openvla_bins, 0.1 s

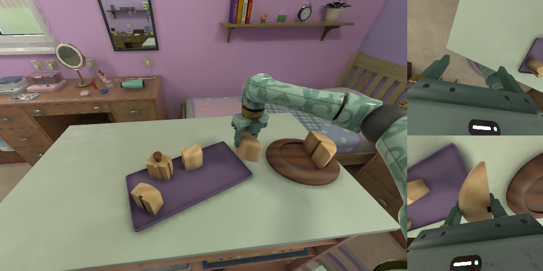R 154 24 593, -1 76 65, 95 -19 23, 56. L -536 90 294, 0 76 65, 94 -22 26, 110. Base. Camera 1372, 0 -76 -65

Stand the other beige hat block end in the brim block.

147 128 128 129 134 134 106 128 128 128 128 128 128 255 128 128 128
